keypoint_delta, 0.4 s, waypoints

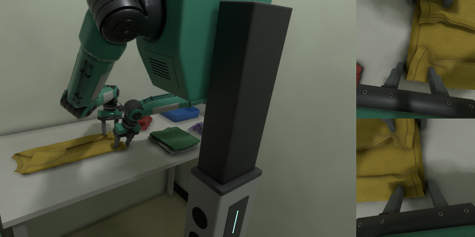R -215 583 1032, -29 93 22, 76 9 65, 51. L -295 584 1136, 4 98 -19, -79 -9 -60, 50. Base. Camera 603, 3 38 92, 100 -9 0

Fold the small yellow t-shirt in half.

R498503500505500503496499495 L499505498505501504497500498 B500500500
